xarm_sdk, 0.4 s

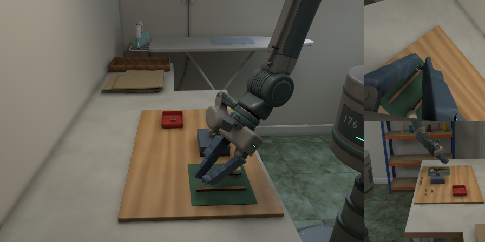R 679 72 69, 65 7 -76, 28 -95 14, 15. Camera 873 569 472, -26 -86 -45, -96 29 -1
arm.set_servo_cartesian([678.9, 72.3, 69.1, 169.3, -39.4, 23.1])
arm.set_gripper_position(138)

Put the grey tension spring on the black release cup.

arm.set_servo_cartesian([637.9, -8.1, 110.7, 169.3, -39.3, 16.2])
arm.set_gripper_position(94)
